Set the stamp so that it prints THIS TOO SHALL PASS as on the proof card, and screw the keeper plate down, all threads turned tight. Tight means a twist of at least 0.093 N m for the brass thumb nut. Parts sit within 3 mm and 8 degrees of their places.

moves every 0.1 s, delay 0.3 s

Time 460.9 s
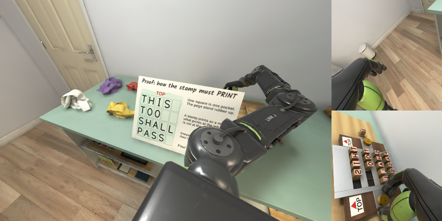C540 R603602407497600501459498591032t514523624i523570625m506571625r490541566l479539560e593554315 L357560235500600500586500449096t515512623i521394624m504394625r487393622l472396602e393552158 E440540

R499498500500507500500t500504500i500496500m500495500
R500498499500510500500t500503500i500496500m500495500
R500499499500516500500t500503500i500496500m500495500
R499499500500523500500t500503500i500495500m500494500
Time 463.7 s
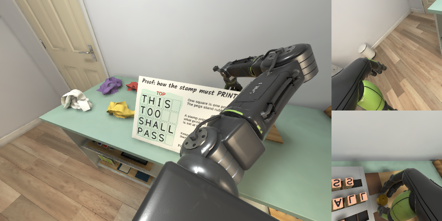C540 R603601407498600500589502546028t514524624i524569626m505567626r490541558l478541553e580525325 L357560234500600500586500449096t515512623i521394624m504394625r487393622l472396602e393552158 E440540

R499499499500462500500r500500502l500500502
R500499500500464500500r500500502l500499502
R499499500500464500500r500500502l501499502
R499499499500464500500r500500502
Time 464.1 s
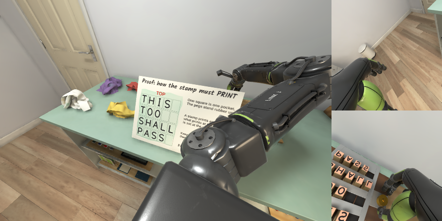C540 R603601408497600501547501588031t514524624i524570626m506570626r490540562l478540557e589528314 L357560235500600500586500449096t515512623i521394624m504394625r487393622l472396602e393552159 E440540

R499500499500466499500r500500502
R499502499501468499500
R498501500501473500500
R499500500500479500500
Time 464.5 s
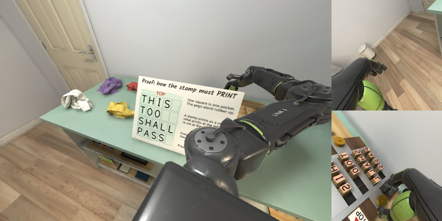C540 R603601408497600500495500600031t514524624i524570626m506570626r490540565l479539559e595544310 L357560235500600500586500449096t515512623i521394624m504394625r487393622l472396602e393552159 E440540

R499499499500489499500
R499499499
hold
hold
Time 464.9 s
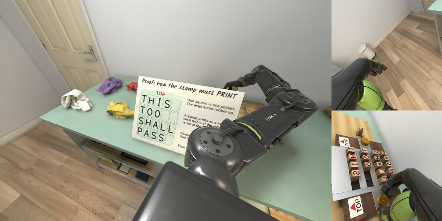C540 R603602408497600501460498592031t514524624i524570626m506570626r490540566l479539559e593554315 L357560235500600500586500449096t515512623i521394624m504394625r487393622l472396602e393552158 E440540

Rt501505500i500494500m500494500
R499499500499502500500
R499499500500504500500t500504500i500494499m500494499
R499499500500507500500t500504500i500493499m500494499
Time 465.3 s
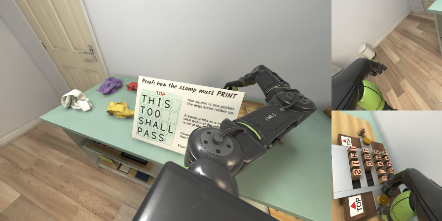C540 R603602408498600501459498591031t515524624i524570626m506570626r490540566l479539559e593554316 L357560235500600500586500449096t515512623i521394624m504394625r487393622l472396602e393552158 E440540

R499498499500511500500t500499500m500494500
R499498499500518499500i499501500
R499499499500524499500t501504499i499499499m500499499
R500498499500531500500t501512498i499496499m500497498r500500498l500500499
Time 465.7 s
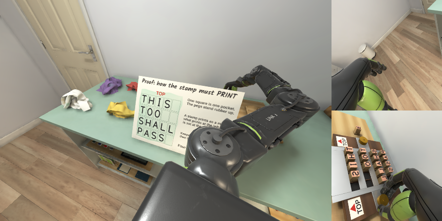C540 R603602408498600501470499595019t515528624i525562625m506562625r490540566l479539559e594553314 L357560235500600500586500449096t515512623i521394624m504394625r487393622l472396602e393552158 E440540

R499498499500536500500t502518495i499492498m499494496r500500497l500500497
R499498499500537500500t502517495i498491498m499492497
R499498500501538500500t502517495i498490497m499492496r500500497l501500497
R498498500500541500500r500500497l501501498
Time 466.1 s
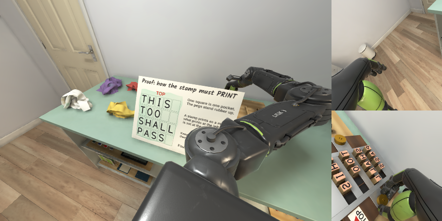C540 R603602408498600500514500599017t515530624i524562625m506561625r490540564l479539558e594541310 L357560235500600500586500449096t515512623i521394624m504394625r487393622l472396602e393552158 E440540

R498497500500543500500m500493497l501501498
R499497501501541500500r500500497l500500498
R499497500501537500500
R499497500501530500500r500501497l500500498
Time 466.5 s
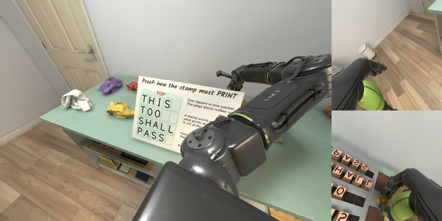C540 R603602407498600500562501578016t514530624i524562625m506560625r490540561l479540555e588528315 L357560235500600500586500449096t515512623i521394624m504394625r487393622l472396602e393552158 E440540

R499498500500522501500
R499497500500512501500
Rr499501499l500501499
hold
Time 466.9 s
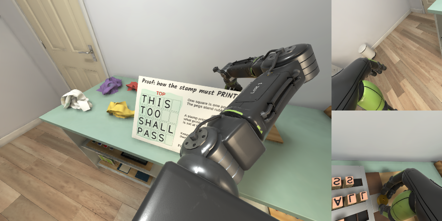C540 R603602407498600501592501539016t514530624i524561625m506561625r491540558l479540553e581525325 L357560235500600500586500449096t515512623i521394624m504394625r487393622l472396602e393552158 E440540

hold
R499497499500498500500t502509498i499495499m500496499
R499497499500495500500t500499500i500499500m500499500r501500500l500499500
R499496500500487499500t500498500i500502500m500502500
R499496500500478500500t500496500i500504500m500504500
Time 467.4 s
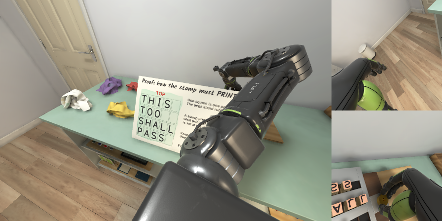C540 R603602408498600501595502532016t514530624i524561625m506561625r490541557l478541552e579526327 L357560234500600500586500449096t515512623i521394624m504394625r487393622l472396602e393552158 E440540

R499496499500467500500t500493500i500508500m500509500r500499502l501500502
R499497499500460500500t501495500i500507500m500508500r499500504l501498503
R499498499500460500500t501498500r499499503l500499505
R500499499500463500500m500501500r499501504l500500503
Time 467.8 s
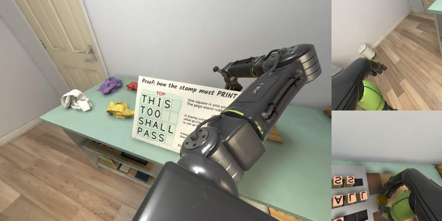C540 R603601408498600501583501556023t514527624i524565626m506564626r491541557l478540552e584525320 L357560234500600500586500449096t515512623i521394624m504394625r487393622l472396602e393552158 E440540

R500499500500464500500r500500504l500500502
R499500499500464500500l501500502
R499500499500464500500r500500502
R499500499500464500500r500500502l500500502
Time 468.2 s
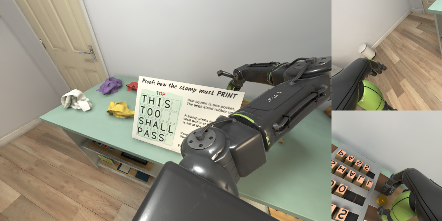C540 R603600408498600500544501590033t515523624i524571626m506571625r490541561l478539556e590531313 L357560235500600500586500449096t515512623i521394624m504394625r487393622l472396602e393552159 E440540

R499501499500464500500
R499501500500469499500
R498501500501476499500r500499501
R498499499501486500500
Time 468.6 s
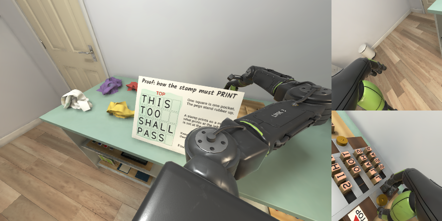C540 R603601408497600500491499600032t515523624i524571626m506570626r490541565l479539558e595547311 L357560235500600500586500449096t515512623i521394624m504394625r487393622l472396602e393552159 E440540

hold
hold
hold
Rt500505500i500494500m500494500
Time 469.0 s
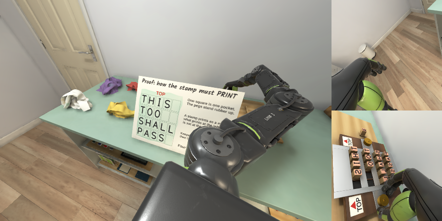C540 R603602408497600501456498590032t515523624i524571626m506570626r490540566l478539559e592555317 L357560235500600500586500449096t515512623i521394624m504394625r487393622l472396602e393552158 E440540

R500500500
R500500500499500499500t500505500i500494500m500494500
Rt500504500i500494500m500494500
Rt500504500i500494500m500494500
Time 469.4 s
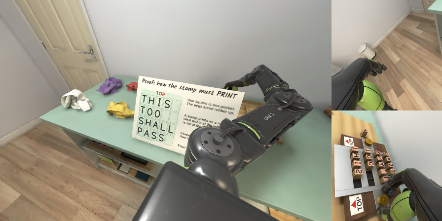C540 R603602408497600501456498590024t515527624i524566626m506566626r490540566l478539559e592555317 L357560235500600500586500449096t515512623i521394624m504394625r487393622l472396602e393552158 E440540

Rt500499500i500499500m500497500
Rt501508498i499495498m500496498r500500499
Rt502518494i498491496m500492495r500500497l501501498
Rt503525491i498487495m499489494l501501497
Rr500500497
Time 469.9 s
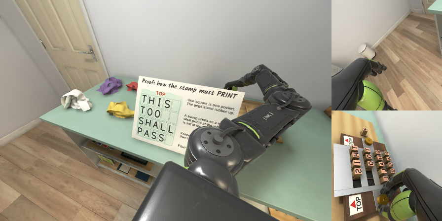C540 R603602408498600500456499590018t515529625i524563626m506561626r490540566l478539559e592555318 L357560235500600500586500449096t515512623i521394624m504394625r487393622l472396602e393552158 E440540

Ri498487496m499489495r500500497l501500498
Rr500500497l501500498
Rr500500497l500500498
hold
Rr500501497l500500498
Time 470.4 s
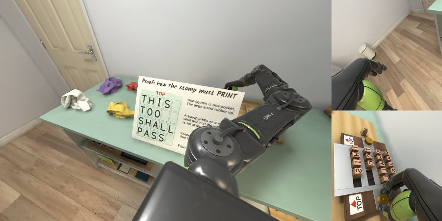C540 R603602408498600500456499590015t514531624i524562625m505561625r490540562l479539556e592555318 L357560234500600500586500449096t515512623i521394624m504394625r487393622l472396602e393552158 E440540

hold
hold
Rr500501498l500501498
hold
R499497499
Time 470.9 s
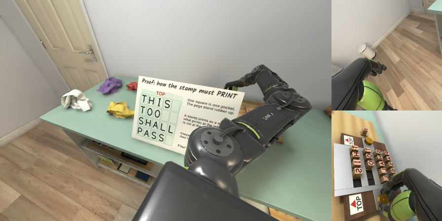C540 R603602408498600500456499590015t514531624i524562626m505561625r490541558l479539553e592555318 L357560234500600500586500449096t515512623i521394624m504394625r487393622l472396602e393552158 E440540

Rr499501499l500501499
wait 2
R499497499501508500500
R499497499501516500500
R499497499500519500500
R499496499500519500500
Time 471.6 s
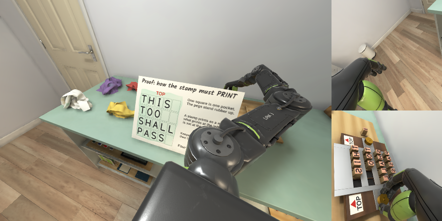C540 R603602408498600501460499592015t514531624i524562626m505560625r490542556l478541551e593554316 L357560234500600500586500449096t515512623i521394624m504394625r487393622l472396602e393552158 E440540

R499496500500518500500
R499497500500518499500
R499497500501519499500
R499497499501519500500
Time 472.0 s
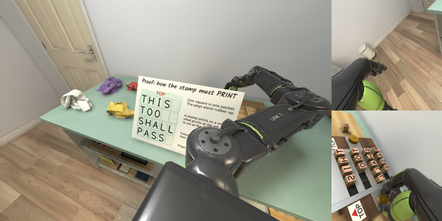C540 R603602408498600501484499599015t514531624i524562626m505560625r490542556l478541551e595551311 L357560234500600500586500449096t515512623i521394624m504394625r487393622l472396602e393552158 E440540

R499497499500518500500e495476502
R499497499500518500500i497486495m500490496r500501500
R499496500500519500500
R499496500500518500500
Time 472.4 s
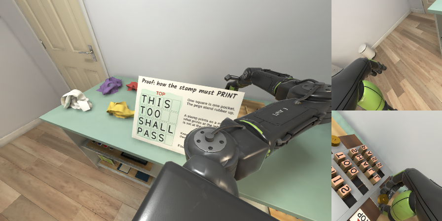C540 R603602408498600501515499599015t514531624i524562626m505560625r490542556l478541551e594540309 L357560234500600500586500449096t515512623i521394624m504394625r487393622l472396602e393552158 E440540

R499497499500511500500
hold
hold
hold
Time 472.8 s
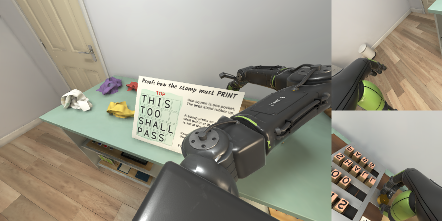C540 R603602408498600501538500593015t513531624i523562626m505561625r490543556l478541551e591532312 L357560234500600500586500449096t515512623i521394624m504394625r487393622l472396602e393552158 E440540

Rt506522492m500489495
hold
R500496499
hold
hold
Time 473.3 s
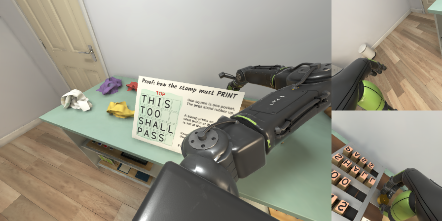C540 R603602408498600501538500592015t513531624i523562626m506561625r490543556l478541551e591532311 L357560234500600500586500449096t515512623i521394624m504394625r487393622l472396602e393552158 E440540

hold
R499496499500508500500
R499496499500516500500
R499496499500518500500
R499497500500518500500
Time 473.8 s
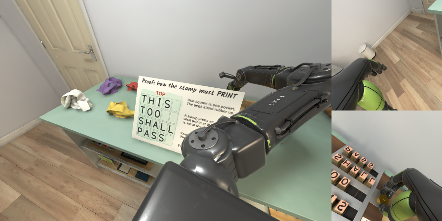C540 R603601408498600501540500592015t514531624i523562626m506561625r490543556l478541551e590531312 L357560234500600500586500449096t515512623i521394624m504394625r487393622l472396602e393552158 E440540

R500497500500518500500
R500497499500518500500
R500497499500518500500t507523492
R499497499500517500500
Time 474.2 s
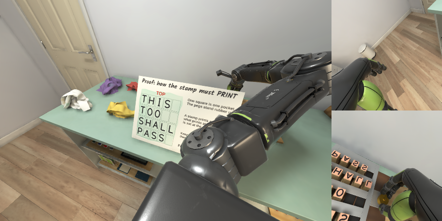C540 R603601408498600501560501580015t513531624i523561625m506561625r490543556l478541551e587526315 L357560234500600500586500449096t515512623i521394624m504394625r487393622l472396602e393552158 E440540

R499497499500511499500
Rt509524492
hold
hold
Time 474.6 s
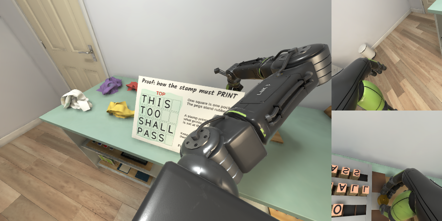C540 R603601408498600501579501561015t512531624i523561625m506561625r490543556l478541551e583524320 L357560234500600500586500449096t515512623i521394624m504394625r487393622l472396602e393552158 E440540

R500497499500506501500t511524492
R500497499500512501500
R499496499500513500500
R499496499500513500500
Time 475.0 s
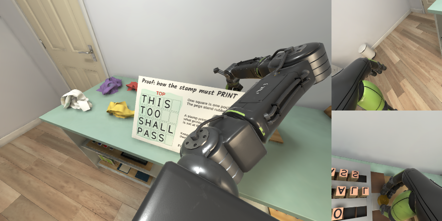C540 R603601408498600501581501559015t511530624i523561625m506561625r490543556l478541551e582524321 L357560234500600500586500449096t515512623i521394624m504394625r487393622l472396602e393552158 E440540

R499497499500514500500t512524491
R499498499499513500500
R499497499500508500500
R500497499500503500500
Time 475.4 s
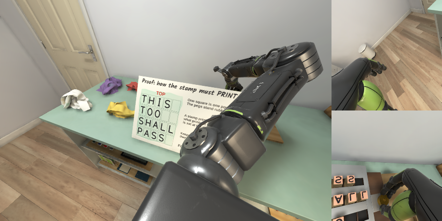C540 R603601408498600501590502544015t511530624i523560625m506561625r490543556l478541551e580524324 L357560234500600500586500449096t515512623i521394624m504394625r487393622l472396602e393552158 E440540

Rt514525491i498489496
hold
R499498499500500500500
hold
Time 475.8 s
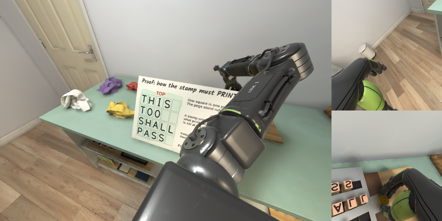C540 R603601407497600501594502533016t511530624i523560625m506562626r490543556l478541551e579525327 L357560234500600500586500449096t515512623i521394624m504394625r487393622l472396602e393552158 E440540

hold
Rt504523491i498489496m500487494
Rt503519493i498491496m500489495
Rt501508498i499496499m500495498
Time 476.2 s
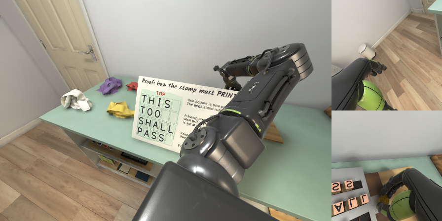C540 R603602407497600500594502534014t520531624i523560625m507562626r490543556l478541551e579525327 L357560234500600500586500449096t515512623i521394624m504394625r487393622l472396602e393552158 E440540

Rt500499500i500501500m499501500
Rt500497500i500503500m499503500
Rt500496500i500505500m500504500
R499499499t498492500i500509500m500508500r500498503l500500502
Rt497495500m500506499r500497504l500499503
Rt497497500r500498506l501498506
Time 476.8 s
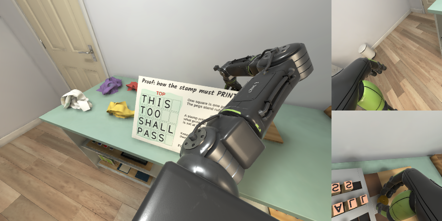C540 R603601408497600501594502533019t520529624i523562625m506564626r490543556l478541551e579525327 L357560234500600500586500449096t515512623i521394624m504394625r487393622l472396602e393552158 E440540

Rt497500500l501499503
Rt498500500
Rr500500502l500500502
Rr500500502
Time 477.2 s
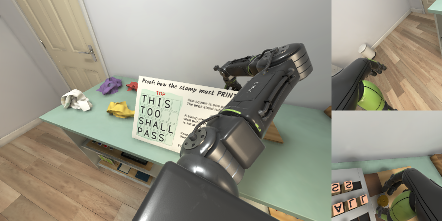C540 R603601408497600501594502533032t516523624i523570625m506571625r490540562l478540556e579525327 L357560235500600500586500449096t515512623i521394624m504394625r487393622l472396602e393552158 E440540

Rr500500502
Rr500500502l500500502
Rr500500502
hold
R500500500500501500500l501500501
hold
R499500499
hold
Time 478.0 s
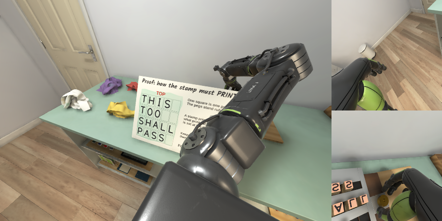C540 R603601408497600501594502533032t515523624i523570625m506571625r490540566l478539559e579525327 L357560235500600500586500449096t515512623i521394624m504394625r487393622l472396602e393552158 E440540

hold
R499492499
R499483500
R500473500
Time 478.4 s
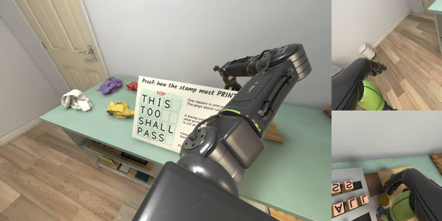C540 R603602408497600500595502532032t515523624i523570625m506571625r490540566l479539560e579526327 L357560235500600500586500449096t515512623i521394624m504394625r487393622l472396602e393552158 E440540

R500465499
R499459499
R499456499
R499457499
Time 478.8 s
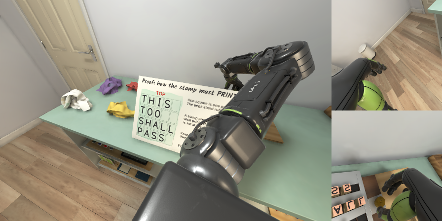C540 R603595408497600501595502532032t515523624i523570625m506571625r490540566l479539560e579523326 L357560235500600500586500449096t515512623i521394624m504394625r487393622l472396602e393552158 E440540

R499462500
R499473500
R499483499
R500491499
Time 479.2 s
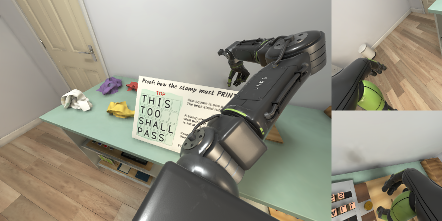C540 R603577408497600501595502533032t515523624i523570625m506571625r490540566l479539560e578518323 L357560235500600500586500449096t515512623i521394624m504394625r487393622l472396602e393552158 E440540

hold
hold
hold
hold
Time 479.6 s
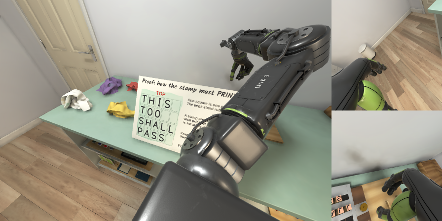C540 R603569408497600501594502533032t515523624i523570625m506571625r490540566l479539560e577516322 L357560235500600500586500449096t515512623i521394624m504394625r487393622l472396602e393552158 E440540

hold
hold
hold
hold
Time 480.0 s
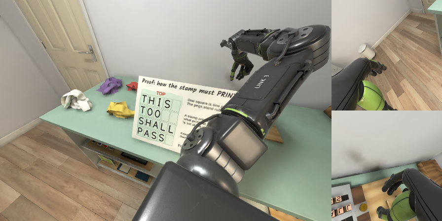C540 R603569408497600501594502533032t515523624i523570625m506571625r490540566l479539560e577516322 L357560235500600500586500449096t515512623i521394624m504394625r487393622l472396602e393552158 E440540

hold
hold
hold
